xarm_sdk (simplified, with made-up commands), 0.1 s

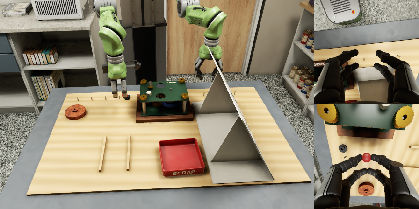R 544 -154 96, 1 0 -100, 100 -1 1, 16, tips 18 -16 146, 18 17 146, -18 7 143, -18 -5 142. L 457 234 94, 0 0 -100, 23 97 0, 40, tips 19 28 146, 18 -28 147, -18 -28 146, -18 28 147. Base. Camera 1405 -113 698, -78 10 -61, 14 99 -2
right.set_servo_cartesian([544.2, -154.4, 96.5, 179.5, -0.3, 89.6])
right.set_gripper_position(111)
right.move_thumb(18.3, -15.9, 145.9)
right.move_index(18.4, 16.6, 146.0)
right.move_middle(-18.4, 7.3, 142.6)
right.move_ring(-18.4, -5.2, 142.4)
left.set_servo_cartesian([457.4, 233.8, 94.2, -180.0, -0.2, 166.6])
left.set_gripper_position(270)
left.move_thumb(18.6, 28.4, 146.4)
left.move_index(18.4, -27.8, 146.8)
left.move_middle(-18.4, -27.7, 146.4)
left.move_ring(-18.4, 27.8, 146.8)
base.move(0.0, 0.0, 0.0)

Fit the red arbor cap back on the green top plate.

right.set_servo_cartesian([546.0, -133.6, 142.9, 179.9, -0.2, 89.3])
right.set_gripper_position(8)
right.move_thumb(18.3, 0.2, 138.4)
right.move_index(18.4, -6.9, 135.0)
right.move_middle(-18.4, -6.3, 135.6)
right.move_ring(-18.4, 7.3, 135.4)
left.set_servo_cartesian([457.4, 233.7, 94.3, -180.0, -0.2, 166.6])
left.move_index(18.4, -28.1, 146.4)
left.move_middle(-18.4, -27.2, 146.0)
left.move_ring(-18.4, 27.7, 146.8)
base.move(0.2, 0.0, 0.0)
